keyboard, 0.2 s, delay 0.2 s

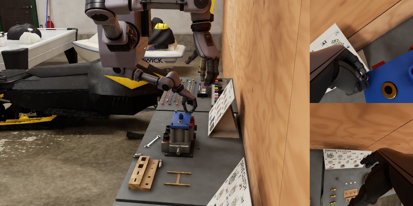R 145 302 1165, -35 89 30, 61 46 -65, 96, tips 15 -12 123, 26 105 124, 5 106 125, -16 106 122, -40 102 103. L 189 763 2002, -1 100 0, -100 -1 3, 15, tips 15 -32 124, 22 -63 126, 5 -62 125, -11 -40 62, -27 -38 57. Base. Camera 1753, -1 33 94, 100 2 0

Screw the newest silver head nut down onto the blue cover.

L> a1 w1 q24 ring 0 0 1 little 0 0 2
